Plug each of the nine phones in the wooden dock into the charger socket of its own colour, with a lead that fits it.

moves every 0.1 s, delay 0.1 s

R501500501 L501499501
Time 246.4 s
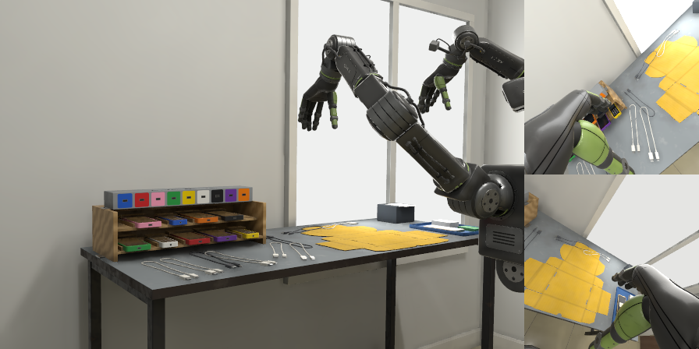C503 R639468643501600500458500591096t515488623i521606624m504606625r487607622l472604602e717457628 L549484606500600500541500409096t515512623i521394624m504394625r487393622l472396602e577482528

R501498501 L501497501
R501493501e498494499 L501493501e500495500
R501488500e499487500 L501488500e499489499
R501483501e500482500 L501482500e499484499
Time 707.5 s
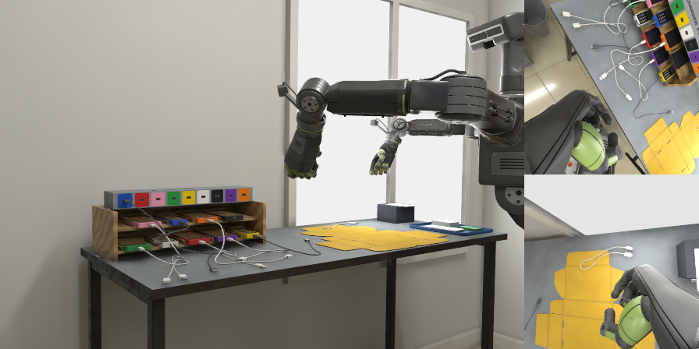C503 R615521746464556425470569566008t517531607i518564608m507543574r490540566l478539559e712478736 L534511561543541580564423505006t517468606i518438608m506457574r490460566l479461559e602477498

R462542484522506493500
R461544484523506493500e450493499
R460545484523506494500
R460544484523507494500
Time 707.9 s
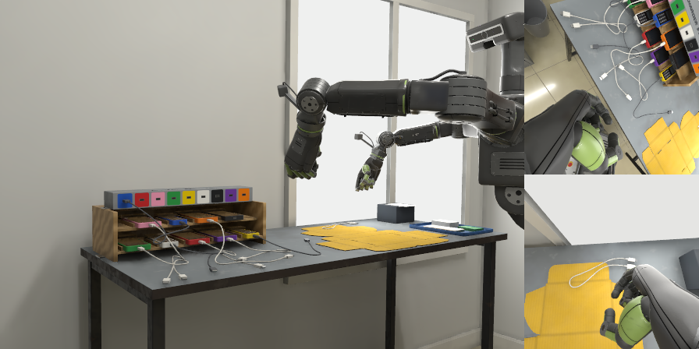C503 R598541740466580451483546587008t517531607i518564608m507543574r490540566l478539559e695477736 L534511561543541580564423505006t517468606i518438608m506457574r490460566l479461559e602477498

R463542485522507494500
R466539487520506494500
R473531489517505495500
R480524492513504496500
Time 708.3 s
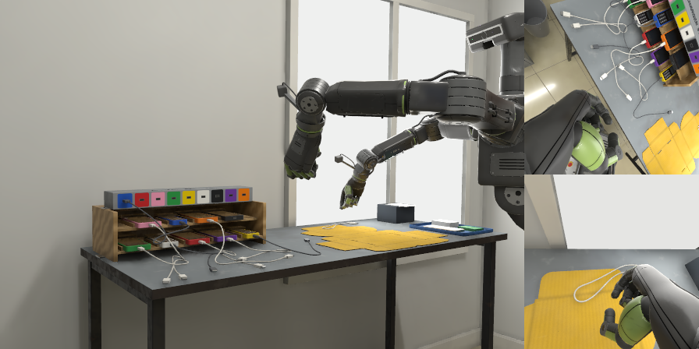C503 R580563734472595485495514599008t517531607i518564608m507543574r490540566l478539559e661482727 L534512560543541580564423505006t517468606i518438608m506457574r490460566l479461559e603477498

R486517494510503498500
R490513496507502498500
R495507498504501499500
R499502500
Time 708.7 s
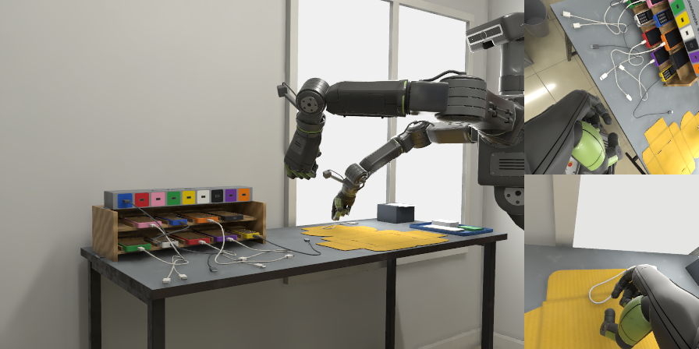C503 R574570732475597499499501600008t517531607i518564608m507543574r490540566l478539559e652486721 L534511560543541580564423505006t517468606i518438608m506457574r490460566l479461559e603477497

hold
hold
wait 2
R501498501
hold
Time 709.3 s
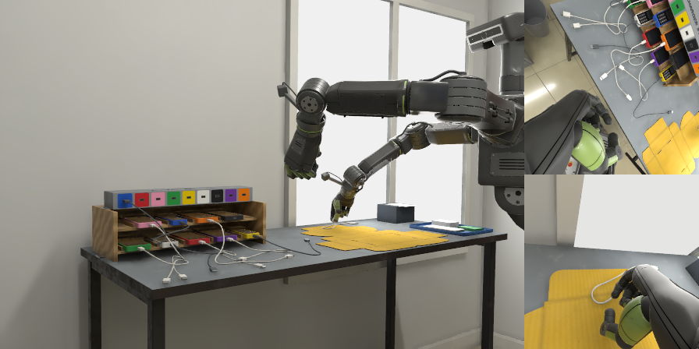C503 R573571732476597500499500600008t517531607i518564608m507543574r490540566l478539559e651487720 L534511560543541580564423505006t517468606i518438608m506457574r490460566l479461559e603477497

hold
R502499501
hold
hold
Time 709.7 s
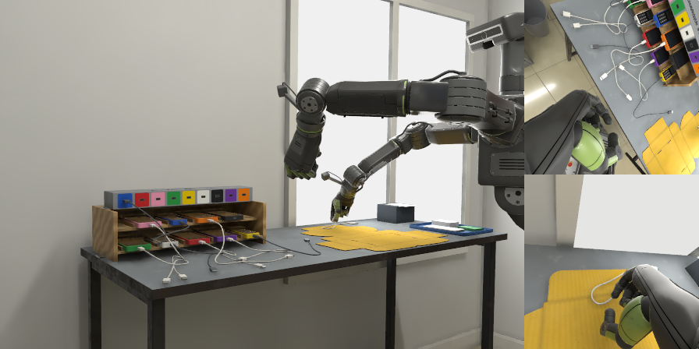C503 R573570732476597500499500600008t517531607i518564608m507543574r490540566l478539559e652487720 L534511560543541580564423505006t517468606i518438608m506457574r490460566l479461559e603477498

R494504502
R488509504
R488512504
R490512504
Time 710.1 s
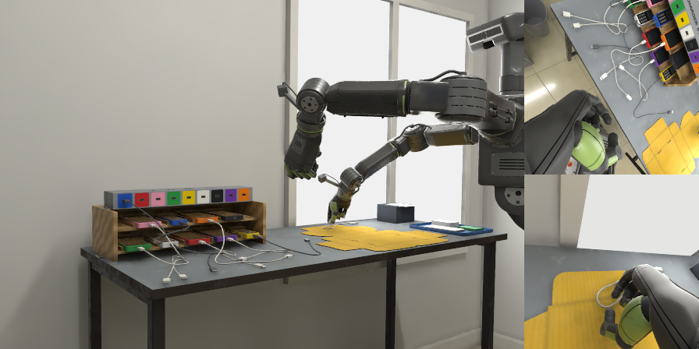C503 R569574733476597500499500600008t517531607i518564608m507543574r490540566l478539559e648490717 L534511560543541580564423505006t517468606i518438608m506457574r490460566l479461559e603477498

R495510502
R500508501
R501506501
R501505500
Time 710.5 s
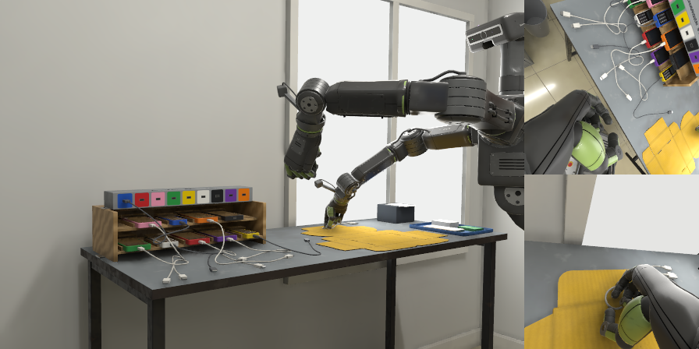C503 R567578734476597500499500600008t517531607i518564608m507543574r490540566l478539559e646493715 L534511560543541580564423505006t517468606i518438608m506457574r490460566l479461559e603477497

R501503500
hold
Rt501499501
hold
Rt501504501i501495500 L501499501
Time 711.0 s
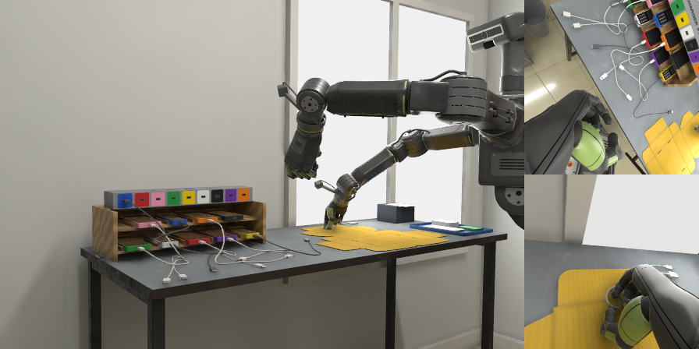C503 R567578734475597500499500600008t517531606i518563608m507543574r490540566l478539559e646494715 L534511560543541580564423505006t517468606i518438608m506457574r490460566l479461559e602477498

hold
hold
Ri500495500
Rt500502500
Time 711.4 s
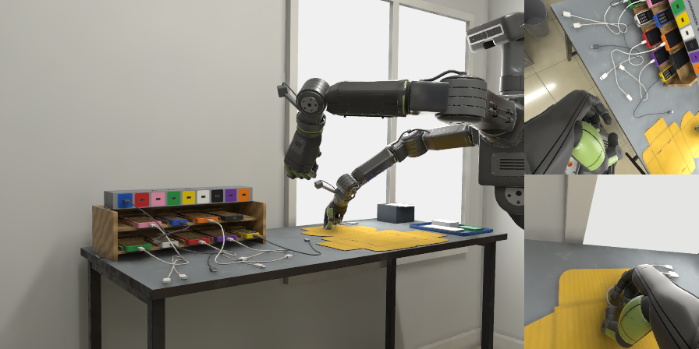C503 R567578734475597500499500600002t518534606i519558608m507543574r490540566l478539559e646494715 L534512560543541580564423505006t517468606i518438608m506457574r490460566l479461559e602477498

Ri500495500
Rt500503500i501496500
Rt500503501i501496501
hold
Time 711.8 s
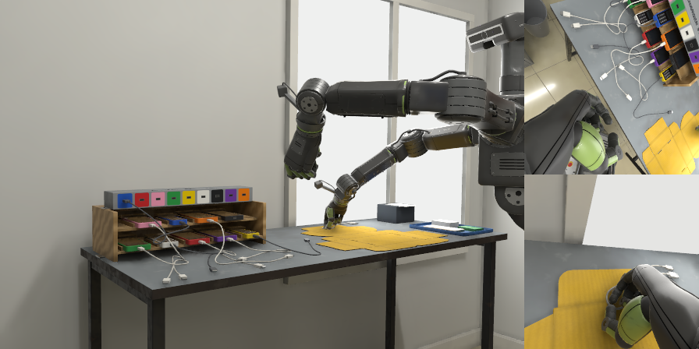C503 R567579734475597500499500600000t518536606i519553607m507543574r490540566l478539559e646494715 L534512560543541580564423505006t517468606i518438608m506457574r490460566l479461559e602477498

Rt499503501i500496500
Rt499503501i500496499
Rt499504500
Rt500499500i500499499
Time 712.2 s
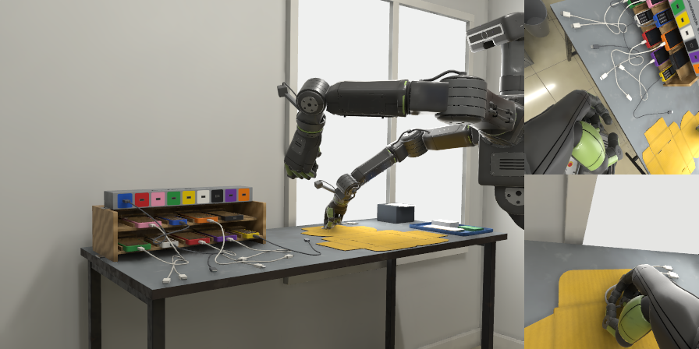C503 R567578734475597500499500600000t518538606i519551608m507543574r490540566l478539559e646494715 L534512560543541580564423505006t517468606i518438608m506457574r490460566l479461559e602477498

Rt500502498i501496497m500500499r500501499
Rt501505497i502493496m500500497r500500497l501501498
Rt501508496i502492495
R502501500m500500497r500500497l501501497
R502496500m500500497r500500497
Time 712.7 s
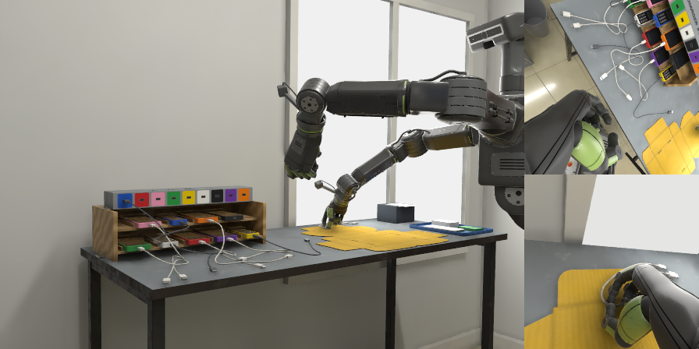C503 R567578734475597500499500600000t518538606i520551608m507543572r490540564l479539557e646494715 L534511560543541580564423505006t517468606i518438608m506457574r490460566l479461559e602477498

R504489500m500500497r500500497l500500498
R513478501t501507497i502493496m500500497r500500497l500500498
R522474500t501504498i501495497m500500497r500500497l500500498
R517483500i501496497m500500497l500501498
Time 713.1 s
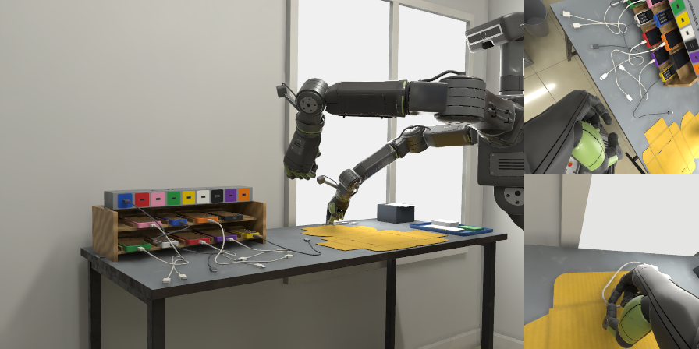C503 R572571734475597500499500600000t517538606i519551608m507544568r490540560l479540554e651487720 L534512560543541580564423505006t517468606i518438608m506457574r490460566l479461559e603477497

R507494500t501505498i501495497m500500497r500501498l500501498
Rt501504498i501496497
Rm500501498l500501499
Rm500501500r499502499
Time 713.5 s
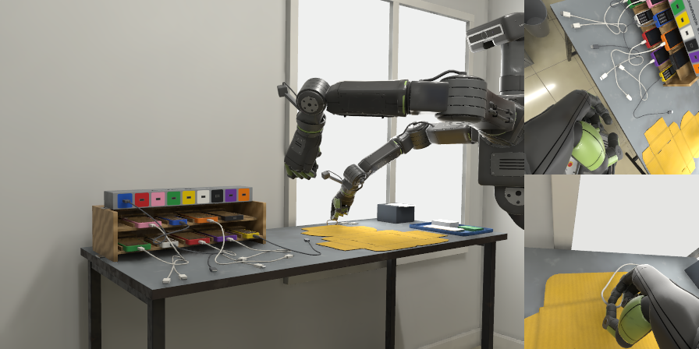C503 R573570734476597500499500600000t518538606i519551608m507544564r490541558l478541552e652486721 L534512560543541580564423505006t517468606i518438608m506457574r490460566l479461559e603477498

hold
Rr500501500l500500501
hold
hold
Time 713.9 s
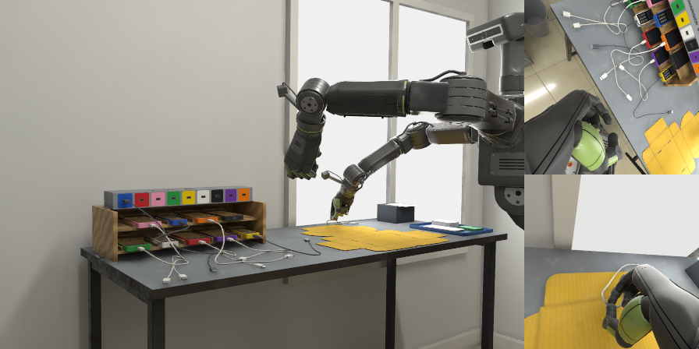C503 R574570734476597500499500600000t518538606i519551608m507545565r490542557l478541552e652486721 L534511560543541580564423505006t517468606i518438608m506457574r490460566l479461559e603477497

R501498495
R501497489500499500500
R502496482500497500500e495495497
R503495476500497500500e496493497
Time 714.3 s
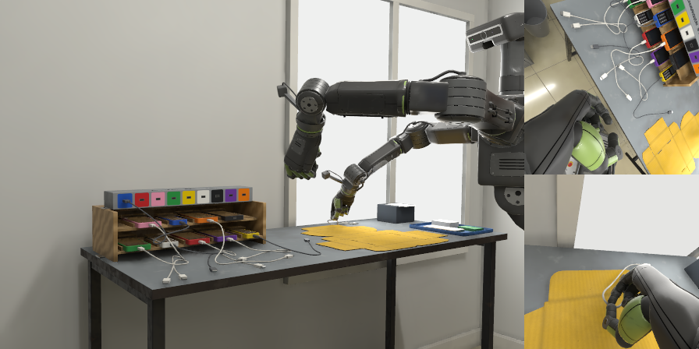C503 R574569729476597499497500600000t518538606i519551608m507545565r490542558l478541553e652485720 L534512560543541580564423505006t517468606i518438608m506457574r490460566l479461559e603477498

R503493471500496500500e496494498
R504493467500495500500e494494495
R504493465499495500500
R504493464499495500500
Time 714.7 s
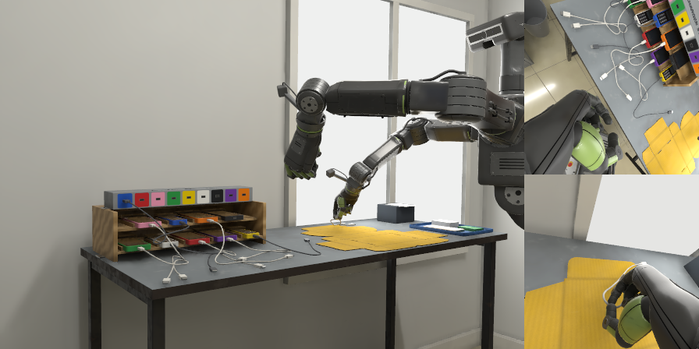C503 R575567717476597498491500600000t518538606i519551608m507545565r490542558l478541553e650483719 L534512560543541580564423505006t517468606i518438608m506457574r490460566l479461559e603477498

R504493464500495500500
R503493465500495500500
R503493465499495500500
R504493465500495500500
